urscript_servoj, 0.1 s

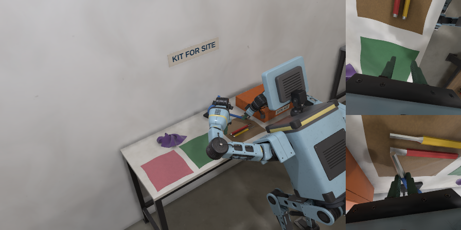R joints 131 7 -76 105 -116 93 72, 520 81 57, 51 22 -83, -39 92 1, 16. L joints -4 113 71 115 -63 105 -40, 424 342 128, 0 0 -100, -100 -1 0, 40. Torso joints 217. Base. Camera -655 1164 1213, 75 -34 -56, -49 -86 -13
servoj([2.2942, 0.1250, -1.3306, 1.8344, -2.0207, 1.6225, 1.2530]) # right
rq_move(219) # right
servoj([-0.0740, 1.9805, 1.2468, 2.0103, -1.0936, 1.8374, -0.6999]) # left
rq_move(163) # left
set_torso([0.217])
set_base([0.000, 0.000, 0.0000])

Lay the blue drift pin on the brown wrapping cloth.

servoj([2.2808, 0.1408, -1.3131, 1.8582, -1.9939, 1.5645, 1.1276]) # right
rq_move(255) # right
